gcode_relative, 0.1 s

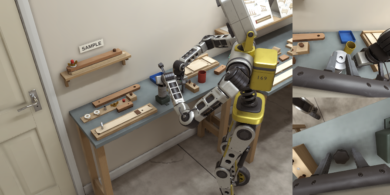R 428 -126 854, 0 0 -100, 65 76 0, 58. L 507 -20 1009, 44 -70 -57, -85 -53 0, 25. Base. Camera -15 1486 2030, 32 -75 -59, -94 -35 -6

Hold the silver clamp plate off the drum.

T1 G91 G1 X0.0 Y-0.2 Z5.9 A1.0 B0.2 C-1.1 S57.8
T2 G91 G1 X5.0 Y7.2 Z7.0 A0.0 B-0.1 C-2.0 S0.4
